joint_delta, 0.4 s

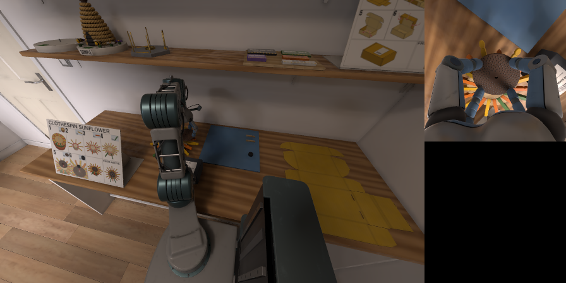R joints 62 10 10 98 4 72 -154, 238 -498 147, -2 -1 -100, 21 98 -1, 83, tips 0 -48 157, 51 0 157, 0 53 157, -50 0 157. Torso joints 499. Base. Head -78 44. Camera -43 83 675, 15 -70 -69, -98 -21 0

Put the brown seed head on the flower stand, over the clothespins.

R450482506501466495562485t500510498i488500498m500487498r509500498 B500500500 E500500
